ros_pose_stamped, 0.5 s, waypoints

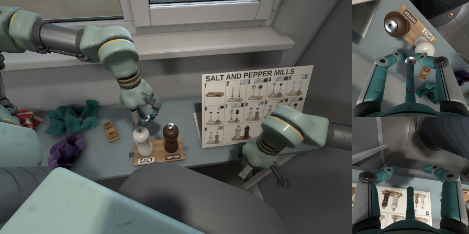R 365 -122 88, 0 0 -100, -15 99 0, 63, tips 0 -40 147, 34 20 147, -34 20 146. L 358 238 191, 3 -12 -99, -99 -16 -1, 19, tips 0 18 146, 15 -8 146, -15 -9 147. Base. Head 21 52. Camera 95 29 611, 57 22 -79, 37 -93 0
right_pose: {position: {x: 0.3648, y: -0.1222, z: 0.0878}, orientation: {x: -0.075, y: 0.997, z: 0.000, w: 0.001}}
right_gripper: {position: 0.0632}
right_thumb: {thumb_x: 0.0000, thumb_y: -0.0396, thumb_z: 0.1468}
right_index: {index_x: 0.0343, index_y: 0.0200, index_z: 0.1469}
right_middle: {middle_x: -0.0342, middle_y: 0.0197, middle_z: 0.1465}
left_pose: {position: {x: 0.3579, y: 0.2382, z: 0.1914}, orientation: {x: 0.759, y: -0.648, z: 0.050, w: 0.039}}
left_gripper: {position: 0.0189}
left_thumb: {thumb_x: 0.0000, thumb_y: 0.0181, thumb_z: 0.1464}
left_index: {index_x: 0.0150, index_y: -0.0082, index_z: 0.1462}
left_middle: {middle_x: -0.0148, middle_y: -0.0088, middle_z: 0.1466}
base: {forward: 0.0000, left: 0.0000, turn_left: 0.000}
head: {pan: 0.375, tilt: 0.910}

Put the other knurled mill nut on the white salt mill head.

right_pose: {position: {x: 0.3652, y: -0.1225, z: 0.0876}, orientation: {x: -0.079, y: 0.997, z: 0.002, w: 0.002}}
right_thumb: {thumb_x: 0.0000, thumb_y: -0.0402, thumb_z: 0.1468}
right_index: {index_x: 0.0342, index_y: 0.0199, index_z: 0.1470}
right_middle: {middle_x: -0.0343, middle_y: 0.0199, middle_z: 0.1464}
left_pose: {position: {x: 0.3214, y: 0.2554, z: 0.2040}, orientation: {x: 0.758, y: -0.649, z: 0.050, w: 0.036}}
left_gripper: {position: 0.0041}
left_thumb: {thumb_x: 0.0000, thumb_y: 0.0081, thumb_z: 0.1421}
left_index: {index_x: 0.0012, index_y: -0.0011, index_z: 0.1386}
left_middle: {middle_x: -0.0002, middle_y: -0.0008, middle_z: 0.1388}
base: {forward: 0.0000, left: 0.0001, turn_left: -0.001}
head: {pan: 0.367, tilt: 0.909}
